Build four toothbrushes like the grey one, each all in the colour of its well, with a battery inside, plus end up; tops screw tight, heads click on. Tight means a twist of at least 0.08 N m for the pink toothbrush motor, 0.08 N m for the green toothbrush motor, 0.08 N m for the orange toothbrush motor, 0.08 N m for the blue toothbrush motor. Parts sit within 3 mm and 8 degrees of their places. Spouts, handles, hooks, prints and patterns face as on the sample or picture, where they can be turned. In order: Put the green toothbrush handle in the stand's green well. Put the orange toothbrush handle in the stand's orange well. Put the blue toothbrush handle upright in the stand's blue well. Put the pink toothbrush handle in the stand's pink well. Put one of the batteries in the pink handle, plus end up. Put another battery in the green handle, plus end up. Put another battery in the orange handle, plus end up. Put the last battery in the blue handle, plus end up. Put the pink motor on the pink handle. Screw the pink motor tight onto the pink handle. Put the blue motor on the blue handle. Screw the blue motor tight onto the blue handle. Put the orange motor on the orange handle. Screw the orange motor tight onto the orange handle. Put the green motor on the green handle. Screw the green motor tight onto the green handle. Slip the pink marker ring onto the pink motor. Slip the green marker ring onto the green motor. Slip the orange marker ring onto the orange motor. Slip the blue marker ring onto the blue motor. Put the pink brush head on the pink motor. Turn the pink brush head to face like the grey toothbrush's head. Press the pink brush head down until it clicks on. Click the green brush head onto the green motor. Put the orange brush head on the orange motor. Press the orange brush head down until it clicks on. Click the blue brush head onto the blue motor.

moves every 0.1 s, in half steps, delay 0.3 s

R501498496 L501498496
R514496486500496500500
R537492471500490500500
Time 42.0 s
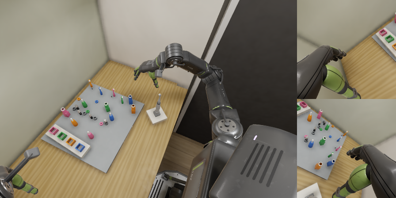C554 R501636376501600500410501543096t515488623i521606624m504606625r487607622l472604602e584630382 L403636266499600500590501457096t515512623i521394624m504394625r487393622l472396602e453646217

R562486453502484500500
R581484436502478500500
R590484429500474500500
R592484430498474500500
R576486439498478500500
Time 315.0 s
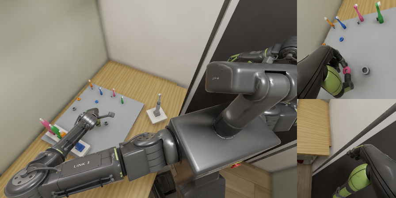C554 R612622383500600500442500582096t515488623i521606624m504606625r487607622l472604602e686604327 L433688350501600500531500405007t517469607i518439608m506456566r490460558l479461553e429610257

L397436473500514498500
L391442473500514498500
L391444473500514500500r500498499l500499499
L391444473500514500500
L393446473500514500500
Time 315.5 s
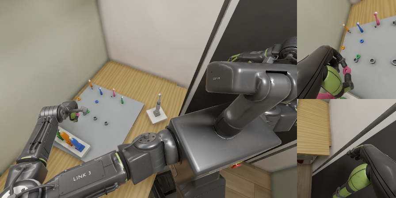C554 R612622383500600500442500582096t515488623i521606624m504606625r487607622l472604602e686604327 L408667344501600501519501402007t517469607i518439608m506455563r490459557l479459551e433603249

L399462474500514502500
L408480477500512502500
L436508484500508502500
L467528491
L488524496498502502500
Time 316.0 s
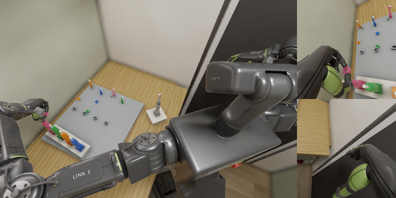C554 R612622383500600500442500582096t515488623i521606624m504606625r487607622l472604602e686604327 L380656337501600501507501400007t517469607i518439608m506455563r490457556l478458550e429610257

hold
hold
hold
hold
hold
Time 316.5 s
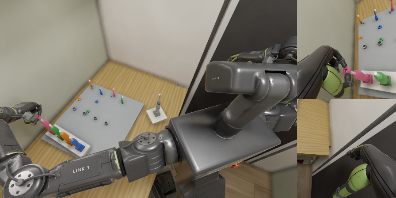C554 R612622383500600500442500582096t515488623i521606624m504606625r487607622l472604602e686604327 L375660335501600501504501400007t517469607i518439608m506455563r490457556l478458550e428612261

L502498500
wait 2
L504500501
L506504499497500504500
L506506499
L504508499
L502510500
L502510500
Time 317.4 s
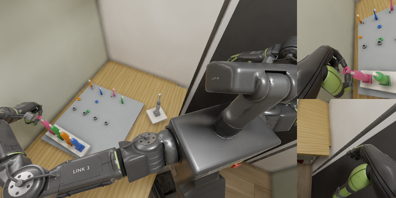C554 R612622383500600500442500582096t515488623i521606624m504606625r487607622l472604602e686604327 L376661335499600499505499400007t517469607i518439608m506455563r490457556l478458550e428611260

L502510502
L502508500
L502508500
L500510500
L500510502500500502500
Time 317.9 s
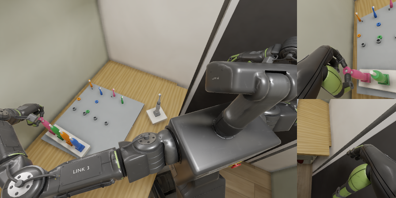C554 R612622383500600500442500582096t515488623i521606624m504606625r487607622l472604602e686604327 L376664335499600499505500400007t517469607i518439608m506455563r490457556l478458550e428612259

L502510502
L502510500
L502508500
L502504500
hold
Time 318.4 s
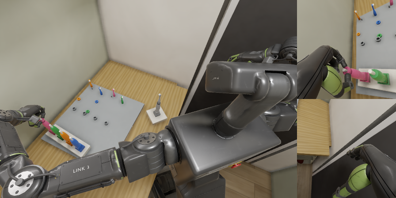C554 R612622383500600500442500582096t515488623i521606624m504606625r487607622l472604602e686604327 L376668335498600499505499400007t517469607i518439608m506455563r490457556l478458550e428612260

hold
Lt500496498
Lt500498499i500503499
L502496502t500501500i500499500
L502492502t500503500i500497500
L502472500500498500500t500505500i500496499
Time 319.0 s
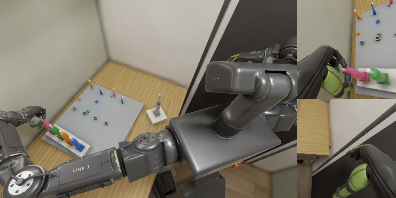C554 R612622383500600500442500582096t515488623i521606624m504606625r487607622l472604602e686604327 L376669335498600499505499400008t517469607i518439608m506455563r490457556l478458550e428612260

L504452503500494500500t499510499i499489499m500501504r500501502l500501501
L514448514500488500500t499507499i499491499m500502507r500502506l500502505
L528460529500482500500t499504500i499494500m500501509r500501504l500502504
L547488550500476500500r500503504l501501506
L564518567500468500500t500499500m500499504r500502504
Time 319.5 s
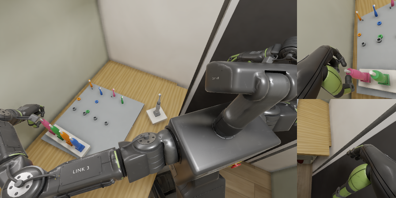C554 R612622383500600500442500582096t515488623i521606624m504606625r487607622l472604602e686604327 L376662336498600499508499400019t517477607i517431608m506456565r490458557l478459551e429611258

L575538577500464498500m500500502l501500504
L578546581502462498500m500500502l500500502
L577552579502462500500r500500502
L573556576500462500500l500500501
L564570569500460500500r500499501
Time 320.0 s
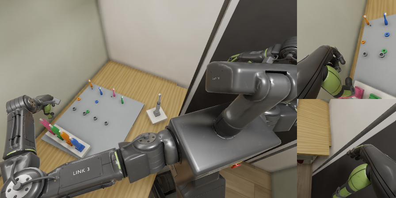C554 R612622383500600500442500582096t515488623i521606624m504606625r487607622l472604602e686604327 L392665351499600499534499406022t517478606i517427608m506457573r490461564l479461558e428612260

L552584557502460500500r500499501
L538594540502462500500
L524596526502464500500e502550551
L512580512502472500500e503534533
L505556505502482500500
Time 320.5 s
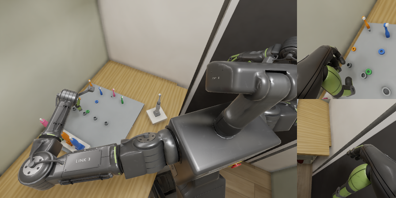C554 R612622384500600500442500582096t515488623i521606624m504606625r487607622l472604602e686604327 L409684369500600499564499423021t517478606i517428608m506457574r490460566l479461560e426626276

L502530500
hold
hold
L500498498
hold
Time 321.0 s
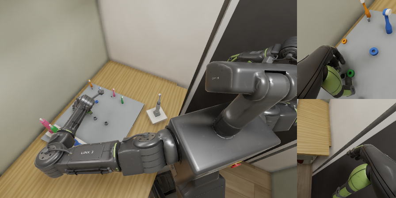C554 R612622384500600500442500582096t515488623i521606624m504606625r487607622l472604602e686604327 L412700372500600500577500436021t517478606i517428608m506457574r490460566l479461560e426632281

hold
hold
L498498498
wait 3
L502512500500498500500t501495500i501505500
L502524498502498500500
L502528498502498500500i501505500
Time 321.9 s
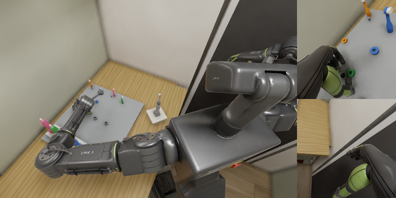C554 R612622384500600500442500582096t515488623i521606624m504606625r487607622l472604602e686604327 L411700371500600500577500436021t517478606i517428608m506457574r490460566l479461560e426632281

L500524500i500505500
L500514500t500499500i500505500
Lt500499500i500505500
Lt500497500i501505500
Lt500496500i500505500
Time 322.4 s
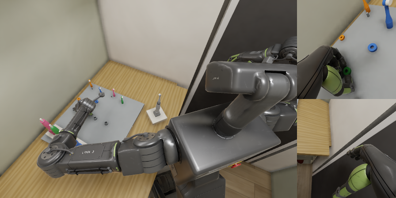C554 R612622384500600500442500582096t515488623i521606624m504606625r487607622l472604602e686604327 L411706371500600501578500437013t518473606i518434608m506457574r490460566l479461560e427634282

Lt500499500i500501500
Lt500499499i500502499m500500499r500500499l500500499
Lt501496498i501504498m500500497r500500497l500500497
Lt501495497i501505497l501500497
Lm500500497r500500497
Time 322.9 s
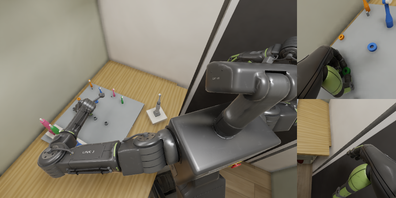C554 R612622383500600500442500582096t515488623i521606624m504606625r487607622l472604602e686604327 L411706371500600501578500437009t517471607i518438608m506457574r490460566l479461560e427634282

Lt500494498i501507498m500500497r500500497l501499498
L500494500t500496498i501506498m500500497l501500498
L500470500500506500500t500498499i501504499m500500497r500500497l500500498
L499438496500514500500t500499499m500500497r500500497l500500498
L491408480500524500500r500499498
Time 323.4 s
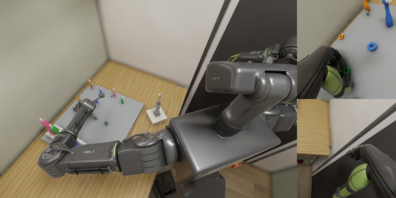C554 R612622384500600500442500582096t515488623i521606624m504606625r487607622l472604602e686604327 L412706371500600501578500437007t518469606i518439608m506456569r490460561l479460555e427634282

L482392463500534500500m500499499l500499499
L473394443500542500500r499498500
L465402426498544500500t500498498
L459410414498542498500t500497498i500505498m500500499r499499499l500500499
L456416410498542498500t500496498i500506498m500500498r500499498l500499499
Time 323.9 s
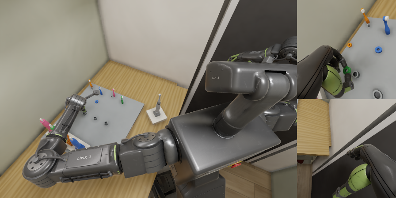C554 R612622384500600500442500582096t515488623i521606624m504606625r487607622l472604602e686604327 L408683364500600501560501420008t518470606i519439608m506456566r490459559l479459553e426620269

L454420408500542500500i501506497m500500497l500499498
L456426408500542500500t500495498i501507497r500499498e527468448
L459440414498540500500
L463462425498534498500m500499499
L476498450498524500500
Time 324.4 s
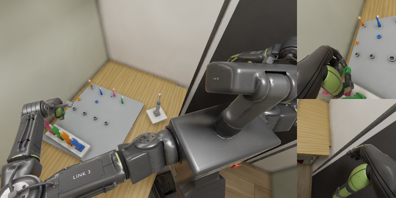C554 R612622383500600500442500582096t515488623i521606624m504606625r487607622l472604602e686604327 L396661340499600500525500403007t518469607i518439608m506456564r490457557l478458552e433604249

L486522473500516500500t500496497i501506497
L495522491500510500500t500498498i501504498
Lt500499499m500501502r500500501l501501501
Lm500501503r500501502l501501502
Lm500501503
